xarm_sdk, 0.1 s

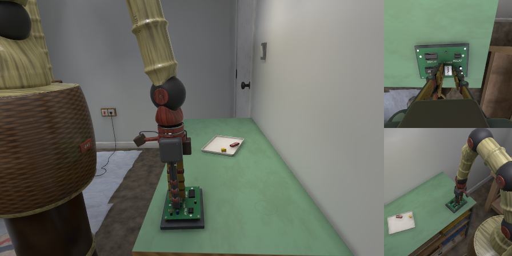R 507 -116 52, 0 0 -100, 8 -100 1, 26. Base. Camera 606 -607 405, -10 95 -31, 100 9 -4
arm.set_servo_cartesian([506.5, -116.0, 52.1, 179.7, -0.2, 4.7])
arm.set_gripper_position(167)
base.move(0.0, 0.0, 0.0)

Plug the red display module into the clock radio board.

arm.set_servo_cartesian([506.8, -116.6, 55.4, 179.8, -0.1, 4.7])
base.move(0.2, 0.0, 0.0)
